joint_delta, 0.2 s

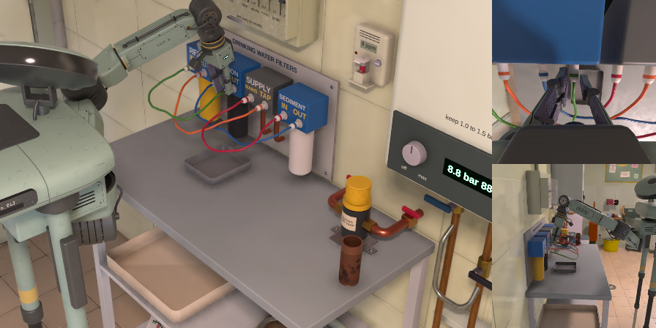R joints -66 114 71 77 -103 -98 -20, 776 221 218, 28 5 -96, 6 -100 -4, 21. Torso joints 586. Base. Camera -373 -1306 1190, 53 66 -54, 78 -62 0

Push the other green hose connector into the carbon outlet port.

R475516465516486480494508
